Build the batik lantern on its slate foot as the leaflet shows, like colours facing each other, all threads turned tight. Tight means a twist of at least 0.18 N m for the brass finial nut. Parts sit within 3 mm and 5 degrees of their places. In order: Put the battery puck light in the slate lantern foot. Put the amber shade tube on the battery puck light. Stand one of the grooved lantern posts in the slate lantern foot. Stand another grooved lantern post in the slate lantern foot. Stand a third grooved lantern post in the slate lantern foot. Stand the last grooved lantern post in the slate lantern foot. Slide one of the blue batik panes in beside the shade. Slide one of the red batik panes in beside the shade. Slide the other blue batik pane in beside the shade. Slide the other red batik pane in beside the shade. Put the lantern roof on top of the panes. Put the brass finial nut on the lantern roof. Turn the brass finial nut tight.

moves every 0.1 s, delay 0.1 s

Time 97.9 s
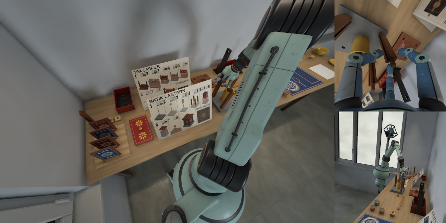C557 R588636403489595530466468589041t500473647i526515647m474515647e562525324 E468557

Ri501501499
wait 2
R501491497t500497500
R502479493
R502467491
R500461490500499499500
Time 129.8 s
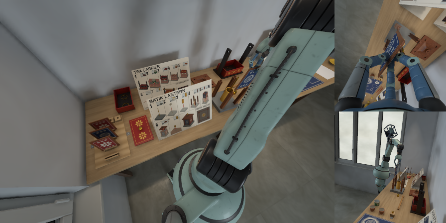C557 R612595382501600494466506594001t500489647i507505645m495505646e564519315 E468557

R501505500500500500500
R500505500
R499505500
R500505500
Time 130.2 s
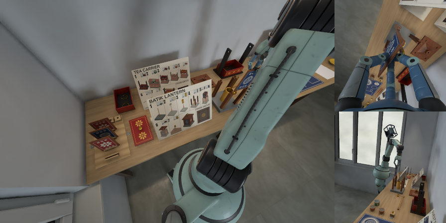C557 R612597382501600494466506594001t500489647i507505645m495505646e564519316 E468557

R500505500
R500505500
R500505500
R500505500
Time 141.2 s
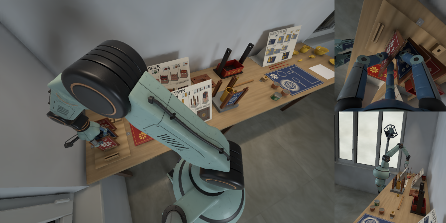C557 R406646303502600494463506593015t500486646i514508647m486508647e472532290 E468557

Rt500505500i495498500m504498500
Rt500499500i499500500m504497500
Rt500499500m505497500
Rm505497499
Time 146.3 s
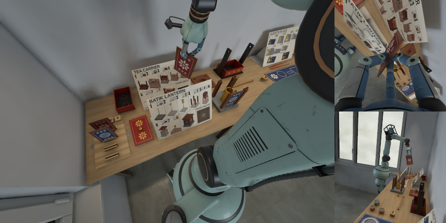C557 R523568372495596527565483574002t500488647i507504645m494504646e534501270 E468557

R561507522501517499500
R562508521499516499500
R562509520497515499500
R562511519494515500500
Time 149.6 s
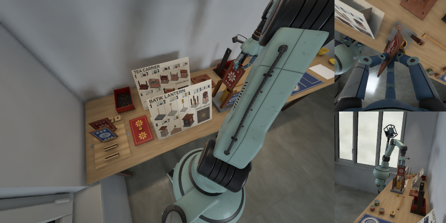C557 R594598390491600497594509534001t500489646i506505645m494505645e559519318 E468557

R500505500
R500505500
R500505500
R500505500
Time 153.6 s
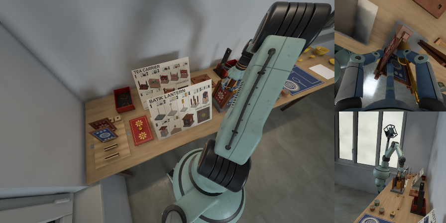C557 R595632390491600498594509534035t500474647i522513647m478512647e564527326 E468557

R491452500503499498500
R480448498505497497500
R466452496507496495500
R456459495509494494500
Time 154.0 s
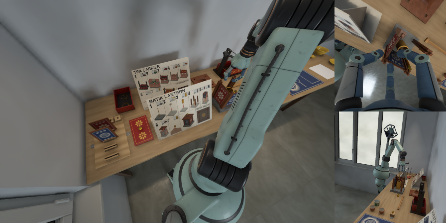C557 R589613390495600503593504537035t500474647i522513647m478513647e558519319 E468557

R449468494510492494500
R444476492511491495500
R441483491510490496500
R440487490509489497500
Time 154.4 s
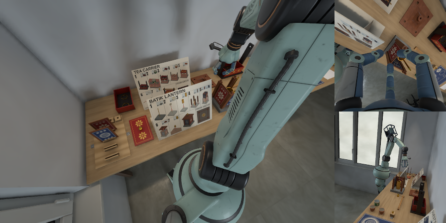C557 R563599387503598521586487549035t500474647i522513647m478513647e540506297 E468557

R439491489507487498500
R439494487505486499500
R439497486503485500500
R439499486501485501500
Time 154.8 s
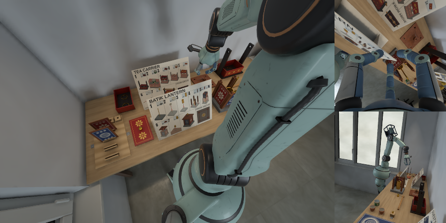C557 R537597381501595530575480563035t500474647i522513647m478513647e534502284 E468557

R439501485500484501500
R439503484499483501500
R440504483499483501500
R439505481499483501500
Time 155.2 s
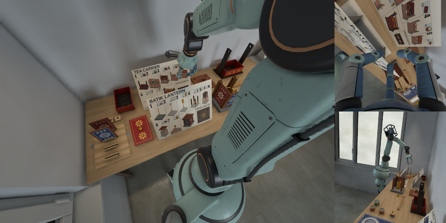C557 R510597374494595529557479579035t500474647i522513647m478513647e532502279 E468557

R440506481499483501500
R440507480499482501500
R441508479500482501500
R442509478500483501500
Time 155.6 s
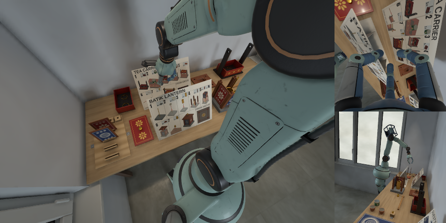C557 R488600366488596527538479590035t500474647i522513647m478513647e530502280 E468557

R442509477500483501500
R442510476500483501500
R443511474499483501500
R443512473499484501500
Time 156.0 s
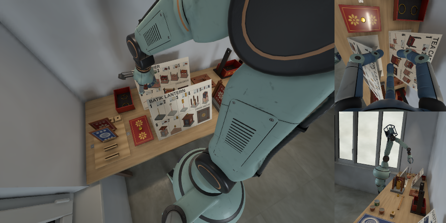C557 R463603356482595524515479597035t500474647i522513647m478513647e526503283 E468557

R444512473499485500500
R445513472498485499500
R445515471496486498500
R446516471495487496500
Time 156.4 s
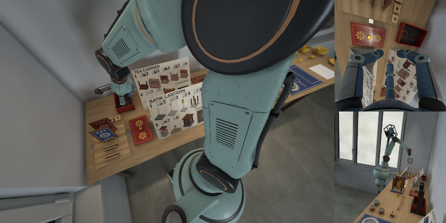C557 R436609342479596516490481598035t500474647i522513647m478513647e512507289 E468557

R447518470494488494500
R447520470493488493500
R449524470492489491500
R452527470492491490500
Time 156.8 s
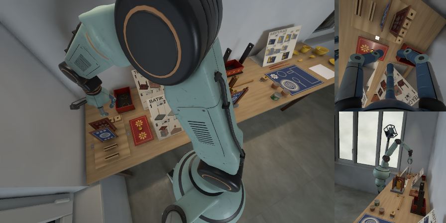C557 R416616330487599506473491596035t500474647i522513647m478513647e497514292 E468557

R460529474494494491500
R469530478495495493500
R481526486497497496500
R491521493499498498500
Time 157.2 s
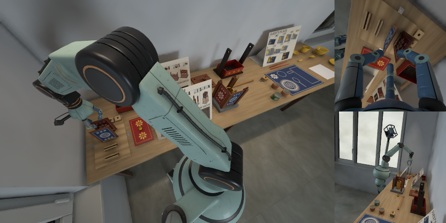C557 R401629318500600497464503593035t500474647i522513647m478513647e475531295 E468557

R496515497499499499500
R498509498
R499504499
hold
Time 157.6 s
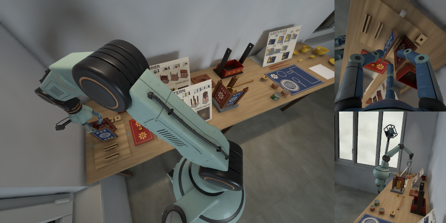C557 R399634317502600496463505593035t500474647i522513647m478513647e472534295 E468557

hold
hold
R501504500
R503509500499500499500
R503515499
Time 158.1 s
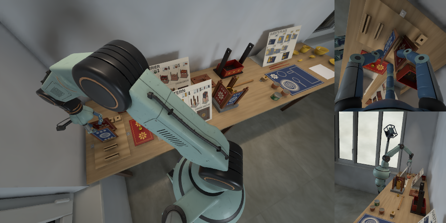C557 R399635317501600496463505593035t500474647i522513647m478513647e472534295 E468557

R503519499
R502520499
R501517499
R500512500
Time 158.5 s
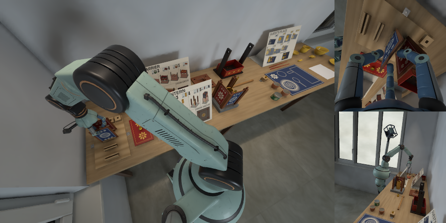C557 R400644317502600495463506593035t500474647i522513647m478513647e469538296 E468557

R500507500
R500503500
hold
hold
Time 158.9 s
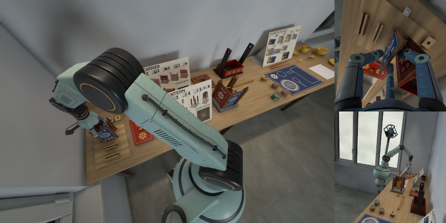C557 R400646317502600495463506593035t500474647i522513647m478513647e469538297 E468557

R500500500t500506500i496497500m505497500
hold
Rt500506500i496497500m505497500
Rt500506500i496497500m505497500
Rt500506500i496498500m505497500
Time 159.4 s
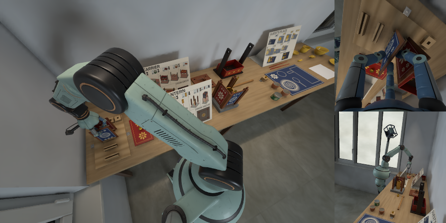C557 R400646317502600495463506593024t500481647i518510647m483510647e469538297 E468557

Rt500506500i495498500m505497500
Rt500506500i495498500m505497500
Rt500506500i495497500m505497500
Rt500506500i495497500m506497500
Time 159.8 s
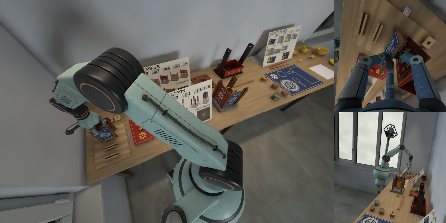C557 R400646317502600495463506593011t500488647i513508647m488507647e469538297 E468557

Rt500500499i495497500m501499499
Ri495496500
Ri494496499
Rt500504499i497497498m503497499
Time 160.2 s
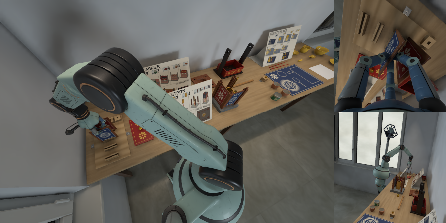C557 R400646317502600495463506593006t500487647i508505648m490506647e469538297 E468557

Rt500509496i494496495m508495496
Rt500512494i491493493m512493493
Rt500512494i489492492m512492492
hold
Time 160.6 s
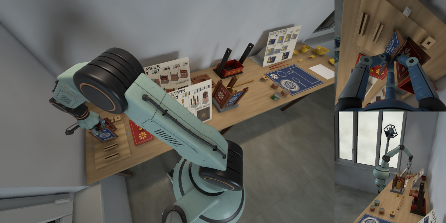C557 R400646317502600495463506593002t500489647i506505646m494505646e469538297 E468557

hold
R500494500
R500486500
R500477500
R500471500
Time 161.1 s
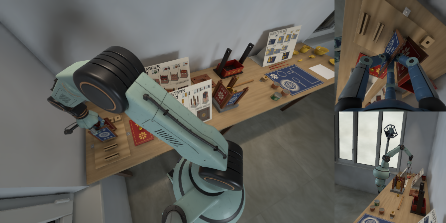C557 R400642317502600495463506593001t500490647i506505646m494505646e471536296 E468557

R499472501
R500478500
R500488500
hold
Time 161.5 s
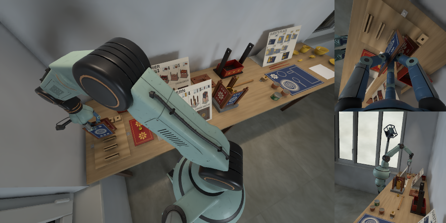C557 R400631317502600495463505593001t500489647i506505646m494505646e473532295 E468557

R500500500
hold
R500498500
R500490501
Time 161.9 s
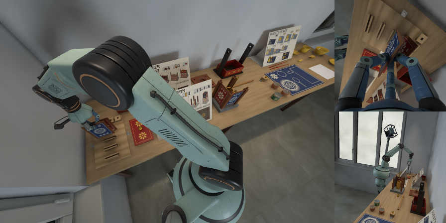C557 R400631317502600495463506593001t500489647i506505646m494505646e473532295 E468557

R501479502
R504468503500501501500
R508460505501502502500
R515453511502504504500
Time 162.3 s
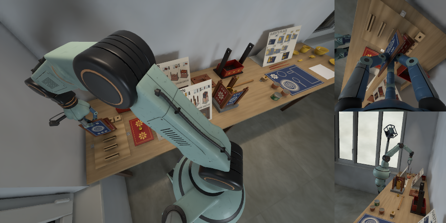C557 R401622318501600495464505593001t500489647i506505646m494505646e476529294 E468557

R521449517503506506500
R529451522504509507500
R534456525505511507500
R538461528505513508500
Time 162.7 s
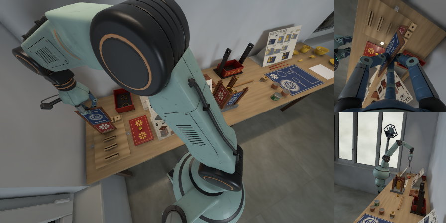C557 R410602324493600500472498596001t500490647i506505646m494505646e491517292 E468557

R542466529505516508500
R545471530505518508500
R546475531505520507500
R547480531503521506500
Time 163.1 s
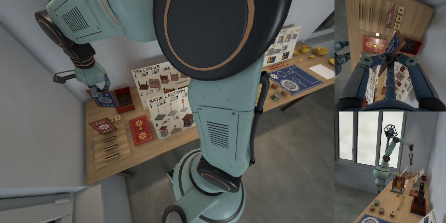C557 R430585339480597511500488599001t500490647i506505646m494505646e515506286 E468557

R547483531502522505500
R547485530501524504500
R548487529500525503500
R549489529499525502500
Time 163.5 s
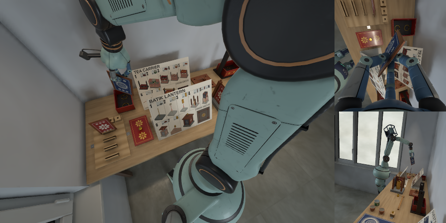C557 R448579351477595520530487595001t500490647i506505646m494505646e525503281 E468557

R550491529498526502500
R549493528497527502500
R549494527498528502500
R550495526498528502500
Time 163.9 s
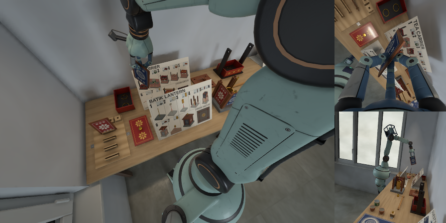C557 R472575365482595525567493574001t500490647i506505646m494505646e531502278 E468557

R550496525498528503500
R550497525498528503500
R550498525499528503500
R550499524499528503500
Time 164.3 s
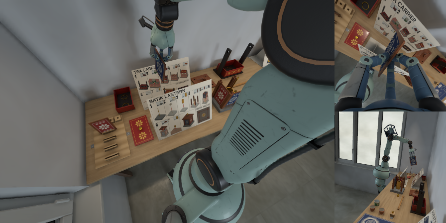C557 R491573374487595528589499545001t500490647i506505646m494505646e532502278 E468557

R551499523499528504500
R552500522499528504500
R552500521500528503500
R553501520500528503500
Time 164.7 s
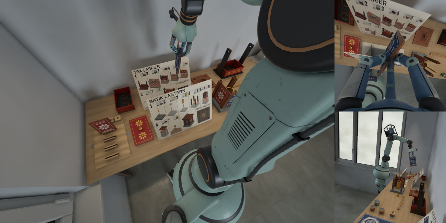C557 R513572384493595530600506505001t500490647i506505646m494505646e532502281 E468557

R553502520500527504500
R553502520500526504500
R555502519500526503500
R556503518499526503500
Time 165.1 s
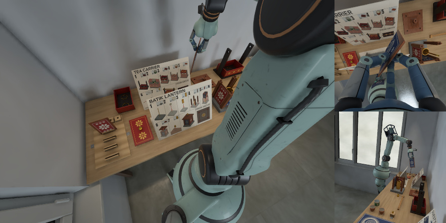C557 R536573392498595531593513465001t500490647i506505646m494505646e534503287 E468557

R557504518498525504500
R557506517497524504500
R557508517495523504500
R558509516494522505500
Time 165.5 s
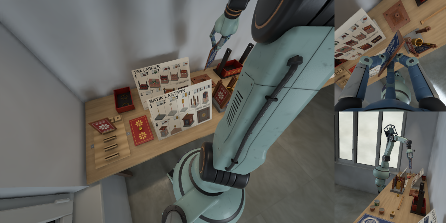C557 R561574399503596528573517434001t500489647i506505646m494505646e540506298 E468557

R559511515493520505500
R559515513492518505500
R555520512492516505500
R546523509493512504500
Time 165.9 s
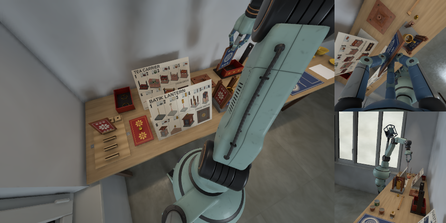C557 R586579405502599516548513413001t500489647i506505646m494505646e552516316 E468557

R536525507494508503500
R521521504496505502500
R510517502
R503511501
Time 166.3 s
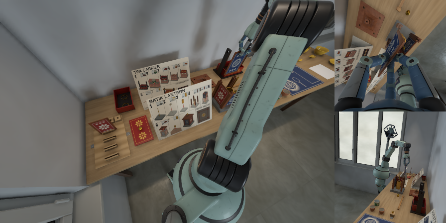C557 R602589408497600506535507406001t500489647i506505646m494505646e564529327 E468557

R501508500500500500500
R501504500
hold
hold
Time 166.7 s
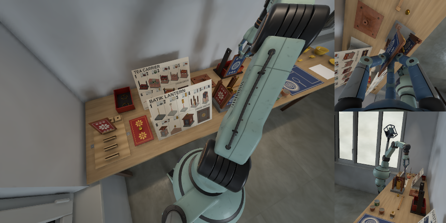C557 R603592409497600506535507406001t500489647i506505646m494505646e565529328 E468557

hold
R499501500
R499503499500501500500
R500504498
R500504498
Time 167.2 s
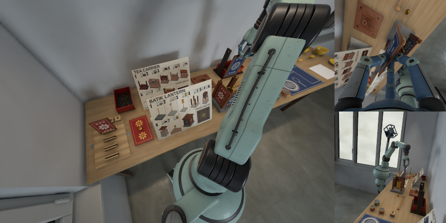C557 R602593408497600506534507406001t500489647i506505646m494505646e565529328 E468557

R500505499501501500500
R499505499
R500505499
R500504500
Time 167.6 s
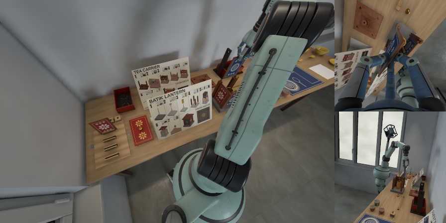C557 R602595408497600507533508406001t500489647i506505646m494505646e564528327 E468557

R500505500
R500505500
R500505500
R500505500
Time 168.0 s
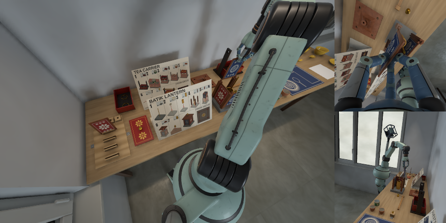C557 R602598408497600507533508406001t500489647i506505646m494505646e564528327 E468557

R500505500
R500505500
R500505500
R500505500
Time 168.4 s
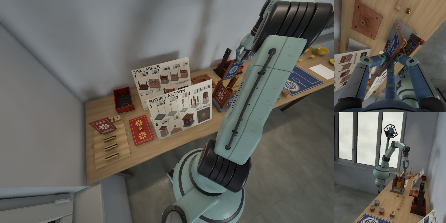C557 R602600408497600507533508406001t500489647i506505646m494505646e564528327 E468557

R500505500
R500505500
R500504500
hold
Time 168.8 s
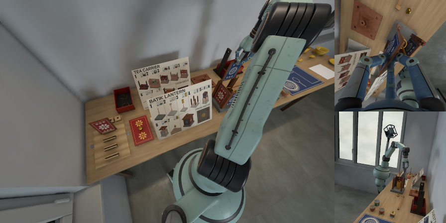C557 R603602408497600507533508406001t500489647i506505646m494505646e565529327 E468557

hold
hold
R500507500
R500515500
R500524500
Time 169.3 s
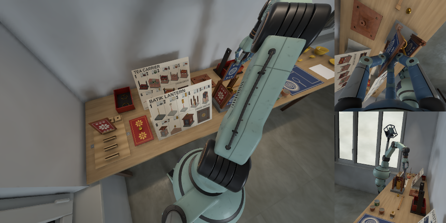C557 R603603408497600507533508406001t500489647i506505646m494505646e565529328 E468557

R500530500
R500533500
R500533499
R500534499
